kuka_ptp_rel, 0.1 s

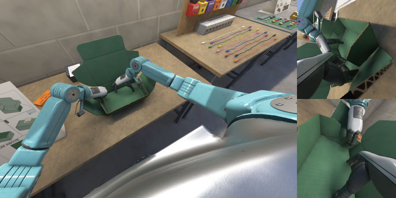R joints 55 19 -44 73 62 -65 -35, 582 -86 15, 3 2 -100, 44 90 2, 96, tips 14 -10 122, 21 104 125, 4 106 125. L joints 50 17 -45 89 43 -66 -47, 578 55 42, 44 14 -89, -15 99 8, 0, tips 14 -39 124, 20 -51 125, 4 -53 124. Torso joints 260. Base. Head -28 56. Camera 145 -33 522, 50 -26 -83, -47 -88 0

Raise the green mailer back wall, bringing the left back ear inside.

R: PTP_REL {A1 0.61, A2 0.96, A3 0.42, A4 3.36, A5 -0.23, A6 -2.02, A7 2.69}
R: GRIP(68.2)
R: SET_thumb({thumb_x -0.2, thumb_y 2.0, thumb_z -0.6})
R: SET_index({index_x 0.1, index_y -3.7, index_z 0.1})
R: SET_middle({middle_x 0.5, middle_y -2.6, middle_z 0.0})
L: PTP_REL {A1 -0.21, A2 0.24, A3 0.03, A4 0.69, A5 -0.16, A6 -0.16, A7 0.29}
